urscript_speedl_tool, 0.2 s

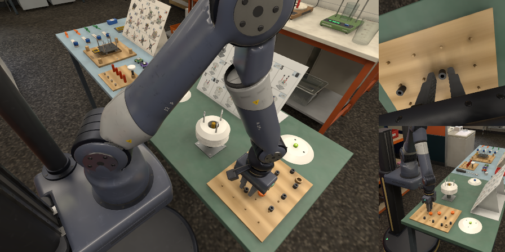R 196 616 314, -1 100 0, -64 0 77, 24. Base. Camera 644, 1 72 69, 100 -2 0

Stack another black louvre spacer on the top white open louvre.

speedl(in_tool([0.002, -0.002, -0.002, 0.00, 0.00, 0.00]), a=5)
rq_move(234)
set_base([0.000, 0.000, 0.00])
